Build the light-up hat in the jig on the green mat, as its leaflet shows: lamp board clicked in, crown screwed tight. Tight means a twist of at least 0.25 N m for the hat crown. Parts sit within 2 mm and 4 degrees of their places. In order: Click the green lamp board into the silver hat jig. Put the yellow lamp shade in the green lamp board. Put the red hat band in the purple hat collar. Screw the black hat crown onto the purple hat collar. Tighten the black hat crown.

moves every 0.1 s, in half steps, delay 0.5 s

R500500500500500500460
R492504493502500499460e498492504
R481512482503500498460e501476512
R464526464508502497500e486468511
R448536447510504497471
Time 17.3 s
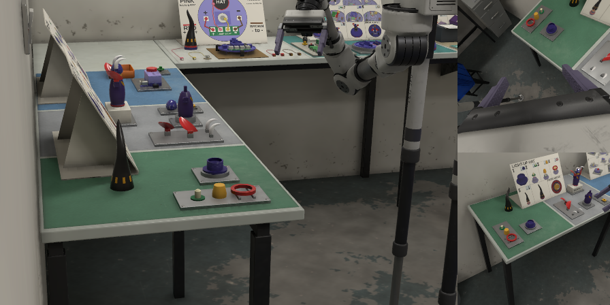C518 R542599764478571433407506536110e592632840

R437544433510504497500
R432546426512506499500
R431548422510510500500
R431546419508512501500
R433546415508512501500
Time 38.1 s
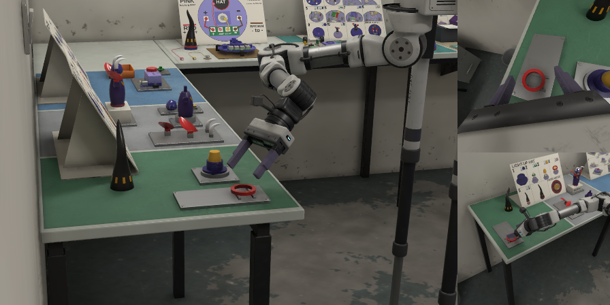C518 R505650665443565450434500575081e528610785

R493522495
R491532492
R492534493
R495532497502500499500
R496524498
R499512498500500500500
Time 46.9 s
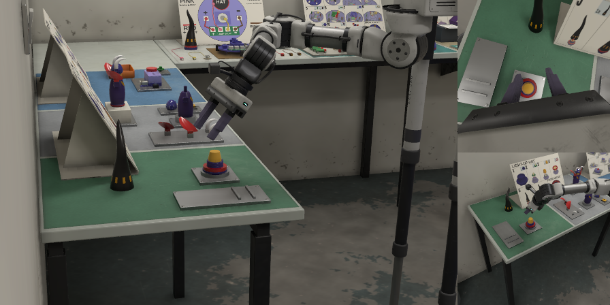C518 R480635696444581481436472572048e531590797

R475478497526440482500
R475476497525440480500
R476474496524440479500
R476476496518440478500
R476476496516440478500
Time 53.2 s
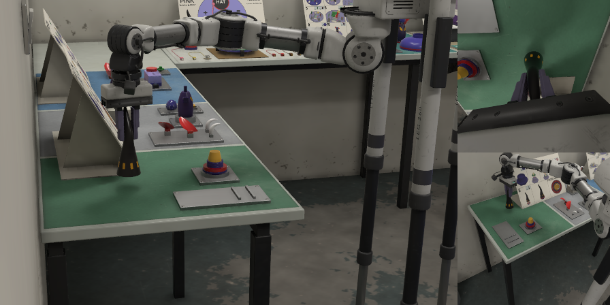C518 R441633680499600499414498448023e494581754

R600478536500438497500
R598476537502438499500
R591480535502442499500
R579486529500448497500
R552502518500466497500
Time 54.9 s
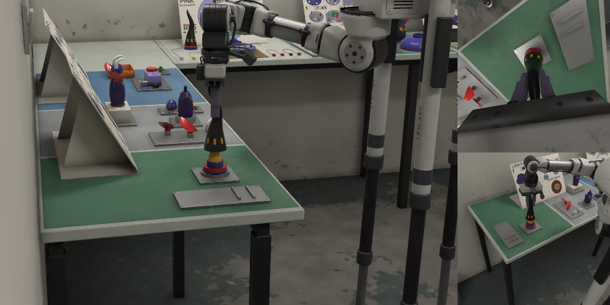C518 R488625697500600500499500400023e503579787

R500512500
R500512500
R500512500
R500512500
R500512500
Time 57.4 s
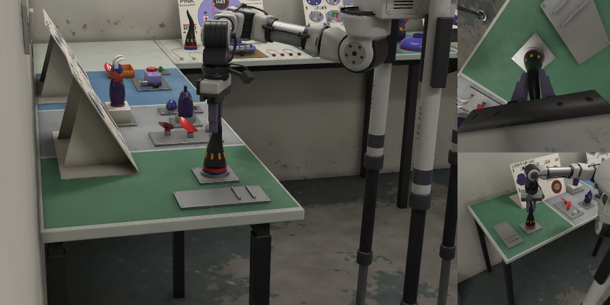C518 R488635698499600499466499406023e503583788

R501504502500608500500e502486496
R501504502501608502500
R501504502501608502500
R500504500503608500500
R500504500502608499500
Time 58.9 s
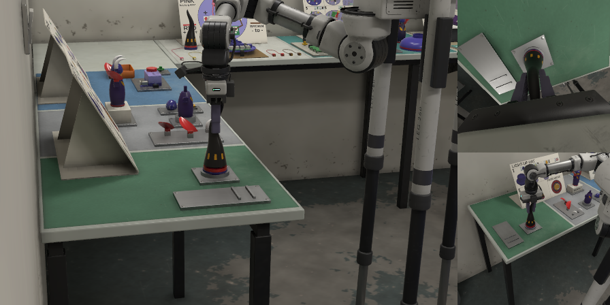C518 R488635698501600500513500599023e507564786

R502504499502544499500
hold
hold
hold
R501498502500502500500
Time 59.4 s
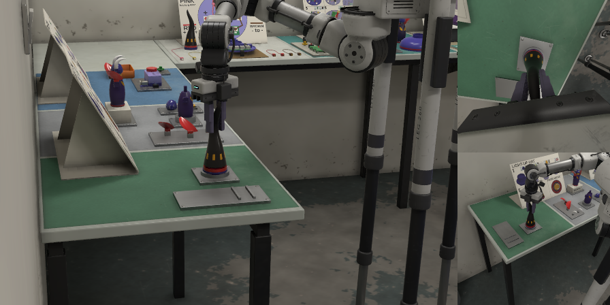C518 R488635698501600500584499554023e508563785

R500498500500496500500
R498500501500472500500
R498500501500446500500
R501500502500420500500
R500500500500404500500e491532505
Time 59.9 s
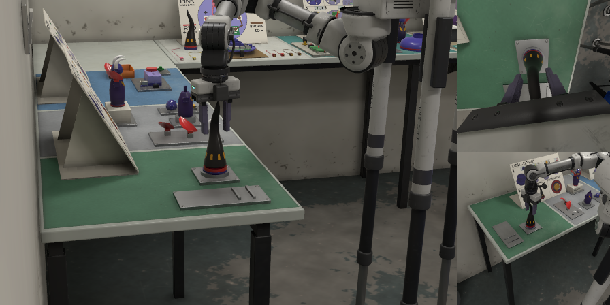C518 R488636698502600500591499542048e508562785

R500500500500396500500
R500500500500394497500
R500498500502394499500
R500500500500394500500
R500500500500394500500
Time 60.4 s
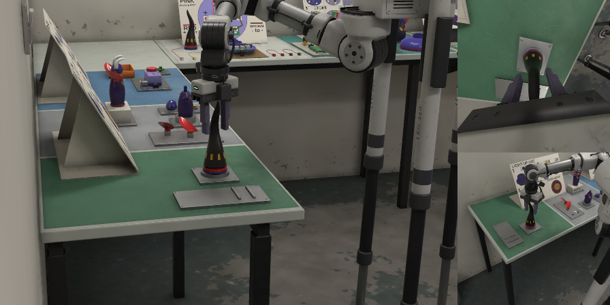C518 R488636698501600500571499570048e507564786

R498500501499394498500
R500500500499394498500
R500500500500394500500
R500500500500394500500e494528499
R500500500500394500500
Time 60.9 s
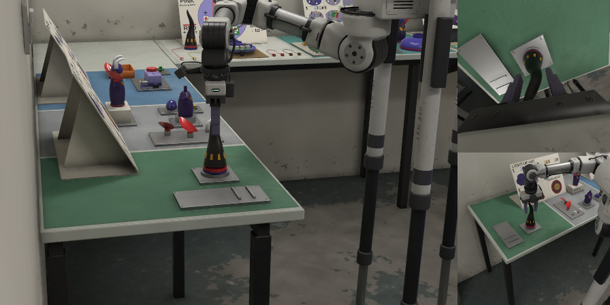C518 R488636698501600502477498597048e505573786

R500502500499394498500
R500502500500398500500
R500500500500410500500
R500500500500426500500
R499500498500456500500
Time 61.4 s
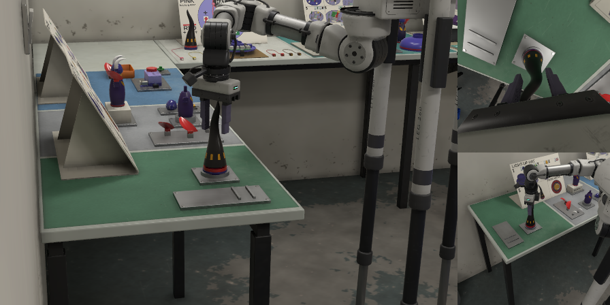C518 R488635698499600501407499538048e504579787

hold
hold
hold
R500500500500500500460
R500500500500500500460
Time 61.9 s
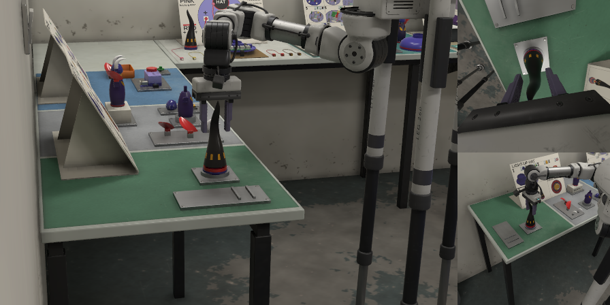C518 R488635698498600500406498465048e503582787

R500500500500500500460
hold
hold
R500500500500500500466
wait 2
R501500502502516499500
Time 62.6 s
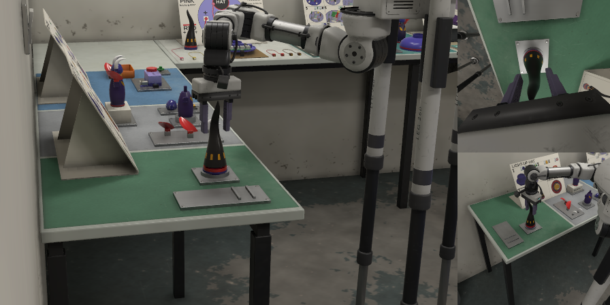C518 R488635698498600500409498458034e503582787

R501502502502542499500
R501502502500568500500
R501502502500590500500
R501502502500602500500
R502502499500606500500
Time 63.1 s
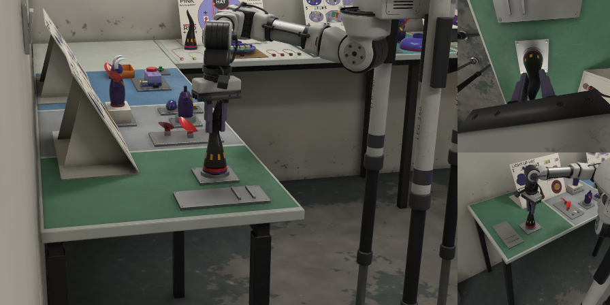C518 R488636698498600500408498462023e503582787

R502502499500606500500
R502502499500606500500e500490497
R502502499500606500500
R502502499500606500500
R502502499500606500500
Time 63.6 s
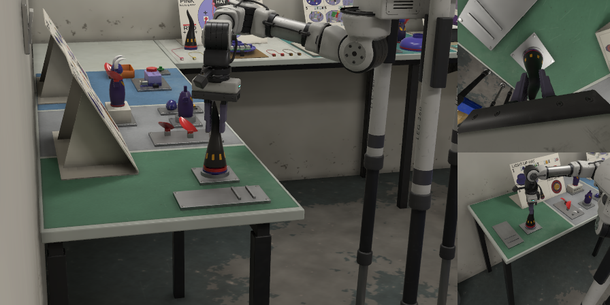C518 R488636698498600501404498529023e504578787

R502502499500606500500
R502502499500606500500
R499502498500606500500
R499502498500606500500
R499502498500606500500
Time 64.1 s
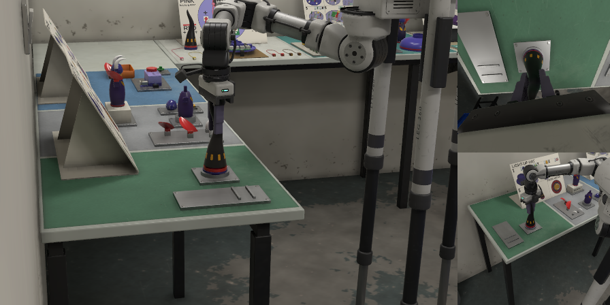C518 R488636698500600502476498597023e504573786

R499502498500598500500
R500502500501584502500e506482498
R500502500501560502524
hold
R500502500500508500500
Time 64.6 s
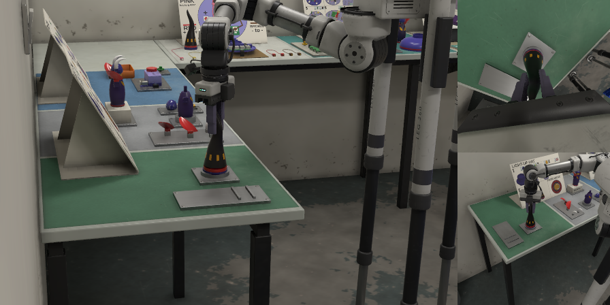C518 R488636698502600501557499582023e506568786

hold
hold
hold
R500498500500484500500
R500498500500458500500
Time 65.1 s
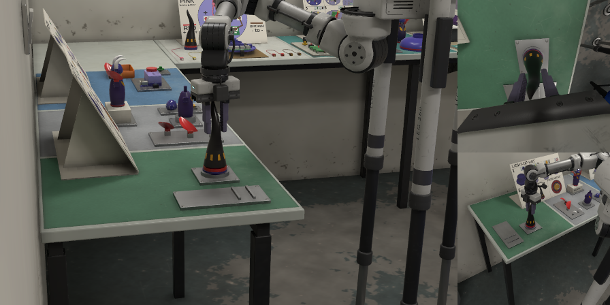C518 R488636698501600500591499541038e507563785

R498500501500432500500
R498500501500410500500
R500500503502398499500
R501500502500394497500
R500500500499394498500
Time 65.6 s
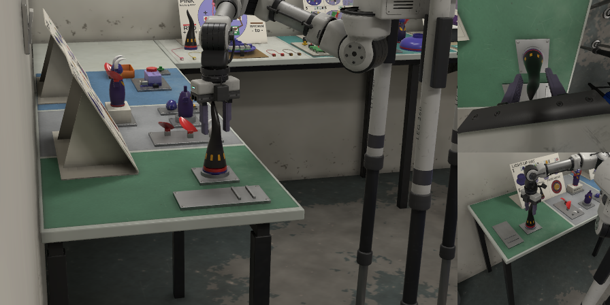C518 R488636697501600500588499548047e507563785

R500500500500394500500
R500500500500394500500e493526501
R500500500500394500500
R498500501500394500500
R500500500500394500500
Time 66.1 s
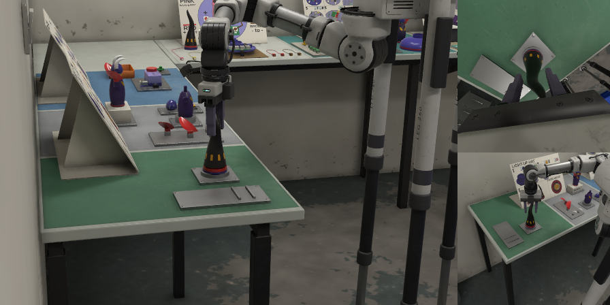C518 R488636698502600501514499599047e505570786

R500500500499394498500
R500500500499394498500
R500500500500394500500
R499500498500394500500e497522502
R499502498500402500500
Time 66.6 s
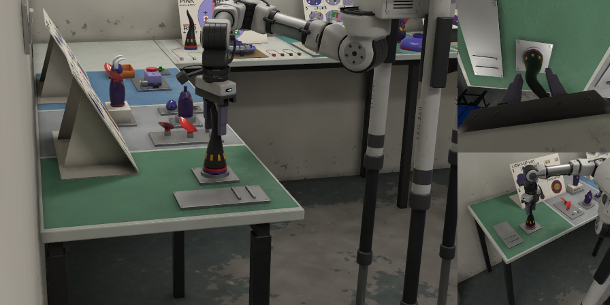C518 R488636698500600502435498576047e504575786

R500502500500416500500
R500500500500442500500
R500498500500472500500
hold
R500500500
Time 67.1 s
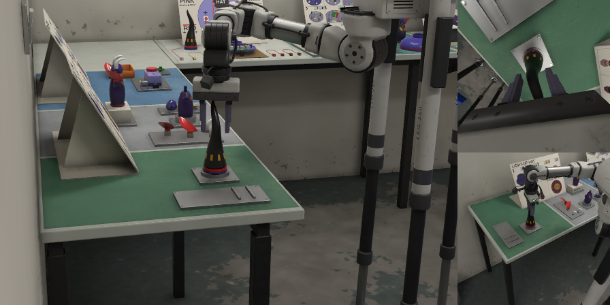C518 R488636698499600501400499492047e503580787

hold
R500500500500500500460
R500500500500500500460
R500500500500500500460
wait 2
R500500500500500500467
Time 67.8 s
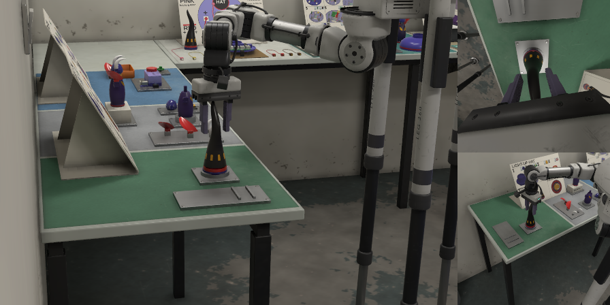C518 R488636698498600500409498458047e503582787

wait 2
R500500500500516500500
R500502500500542500500
R500502500500568500500
R500502500500590500500
R500502500500602500500e500490497
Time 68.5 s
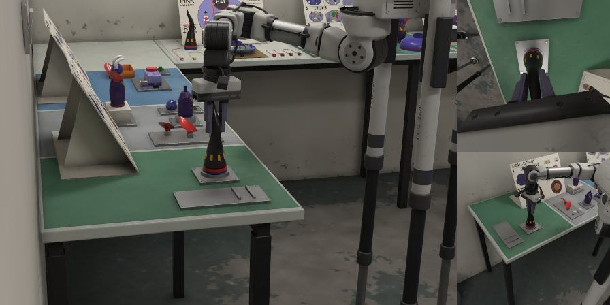C518 R488636698498600500409498458023e503582787

R500502500500606500500
R501502502500606500500
R501502502500606500500
R501502502500606500500
R500502500500606500500
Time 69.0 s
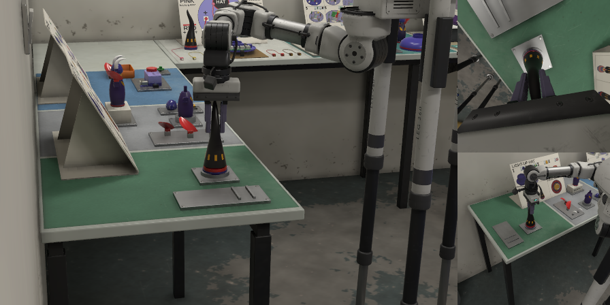C518 R488636698498600501400498501023e503580787

R500502500500606500500
R501502502500606500500
R501502502500606500500
R501502502500606500500e506482501
R500502500502606499500
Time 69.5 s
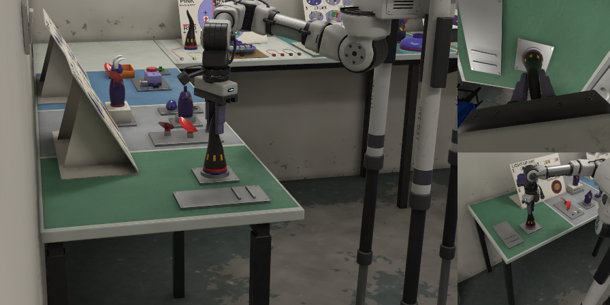C518 R488636698499600501442499581023e504575787

R502502499502606499500
R502502499502598499500
R502502499500584500500
R500502500500560500524
hold
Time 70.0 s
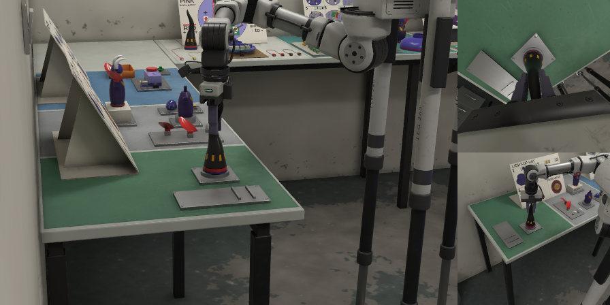C518 R488636698501600500541499591023e506569786

R500502500502508499500
hold
hold
hold
hold
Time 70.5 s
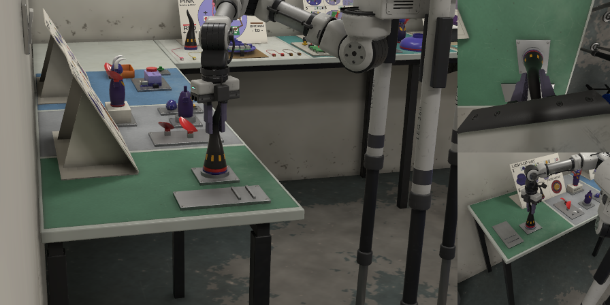C518 R488636698501600499590499544023e507564786

hold
R500500500500484500500
R500498500500458500500e495518504
R500498500500432500500
R500500500500410500500
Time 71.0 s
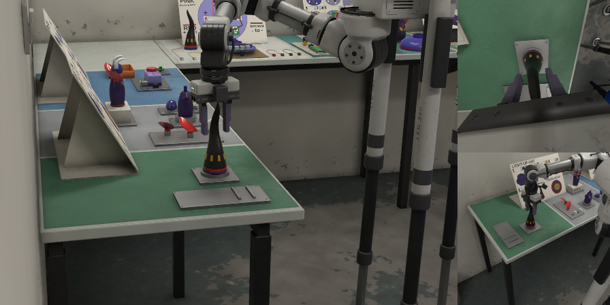C518 R488637698502600500591498541047e507563785

R500500500499398498500
R500500500499394498500
R500500500500394500500
R500500500500394500500
R500500500500394500500
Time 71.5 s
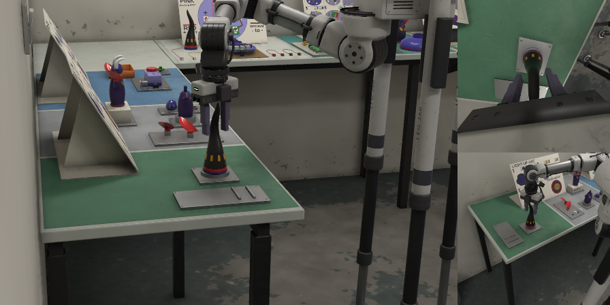C518 R488636698502600501572498570047e506566786

R498500501500394500500
R500500500500394500500
R500502500499394498500e495528504
R500502500499394498500
R500500500500394500500
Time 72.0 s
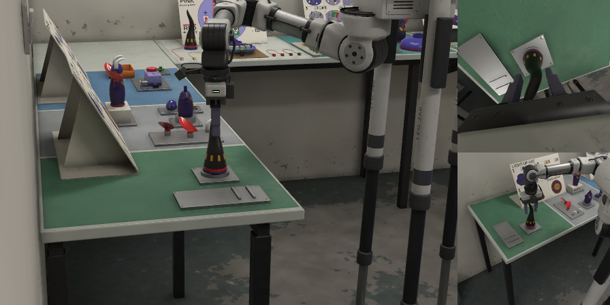C518 R488636698501600502486499599047e505572786

R499500498500394500500
R499500498500394500500
R500500500500404500500
R500500500500418500500
R500500500500442500500
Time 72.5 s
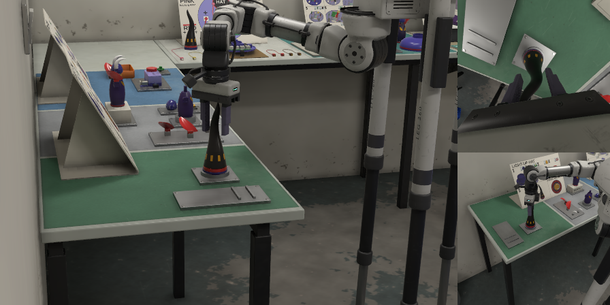C518 R488636698500600501411499546047e504578787

R500500500500470500500
hold
hold
R500500500500502500460
R500500500500502500460
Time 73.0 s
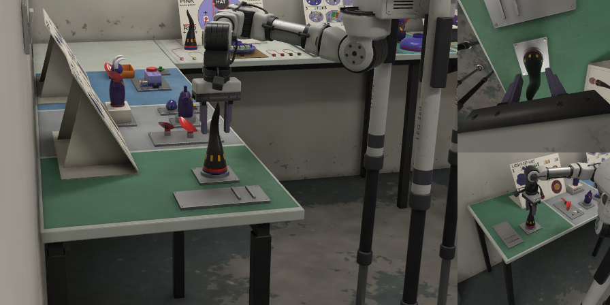C518 R488636698498600500406498465047e503582787

R500500500500500500460
hold
hold
R500500500500500500464
hold
hold
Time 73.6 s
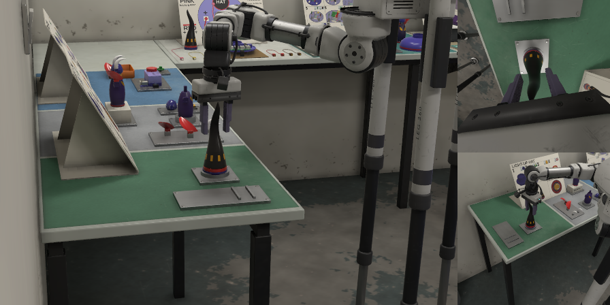C518 R488636698498600500409498459047e503582787

R500500500500506500500
R500502500500530500500
R500502500500558500500e499502498
R500502500500586500500
R500502500500602500500
R500502500500610500500
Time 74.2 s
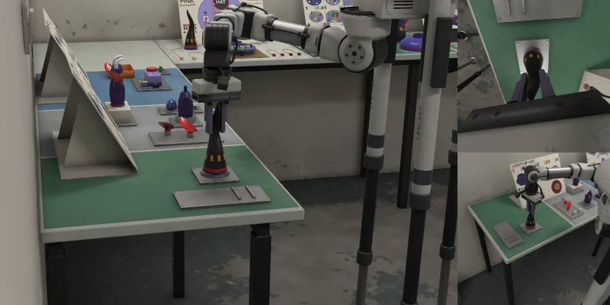C518 R488636698498600500409498458023e503582787

R500502500500612500500
R500502500501614502500
R500502500501614502500
R501502502501612502500
R501502502500610500500
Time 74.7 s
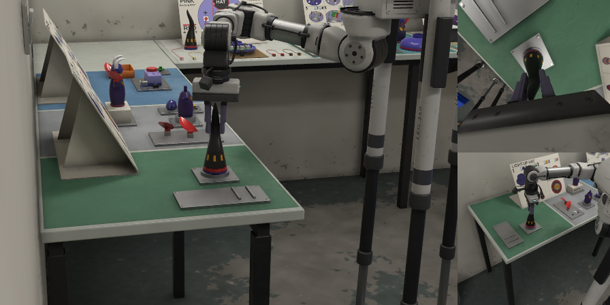C518 R488636698499600501401499513023e503581787

R500502500500598500500
R500502500503582500500
R500502500503568500500
R501502502500560500500e502492496
R501502502500554500500
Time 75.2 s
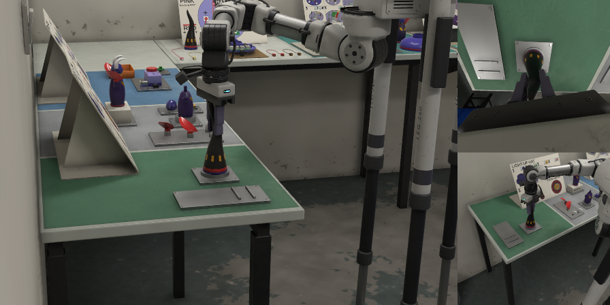C518 R488636698500600501458499591023e504575787

R500502500500548500500
R499502498500534500500
R497502500500520500500
R497502500500512500500
R500502500501510502500
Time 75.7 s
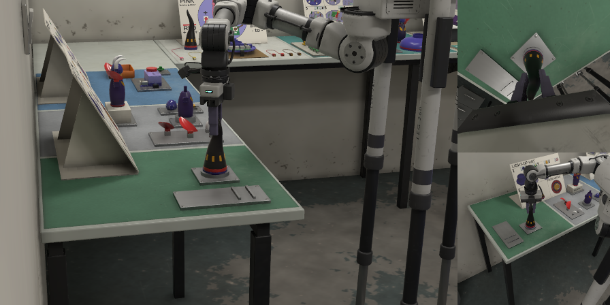C518 R488637698501600501527499596023e505571786

R500502500501510502500
R500502500500512500500
R499502498500516500500
R499502498500516500500
R499502498500512500500
